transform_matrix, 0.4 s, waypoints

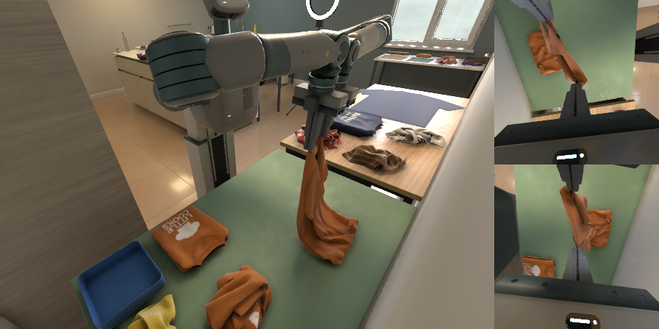R 501 -81 357, -6 0 -100, 100 0 -6, 2. L 470 70 329, -6 1 -100, -100 0 6, 2. Base. Camera 782 -616 699, -59 57 -57, 72 70 -4
right matrix: -0.001 0.998 -0.059 0.501 1.000 0.001 0.001 -0.081 0.001 -0.059 -0.998 0.357; gripper: 0.002
left matrix: 0.000 -0.998 -0.058 0.470 -1.000 -0.001 0.007 0.070 -0.007 0.058 -0.998 0.329; gripper: 0.002
base: 0.000 0.000 0.000

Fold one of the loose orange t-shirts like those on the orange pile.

right matrix: 0.000 0.993 -0.114 0.459 1.000 0.000 0.000 -0.078 0.000 -0.114 -0.993 0.314; gripper: 0.000
left matrix: 0.000 -0.994 -0.112 0.417 -1.000 -0.001 0.006 0.068 -0.006 0.112 -0.994 0.275; gripper: 0.000
